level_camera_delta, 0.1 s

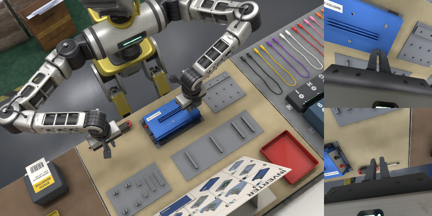R -263 1035 388, 0 100 0, -85 0 -53, 11. L 40 1061 548, -1 100 0, 80 1 59, 8. Base. Camera 1155, -6 89 46, 100 7 0

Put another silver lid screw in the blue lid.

R500500500 L500500500501448500493 B500500500
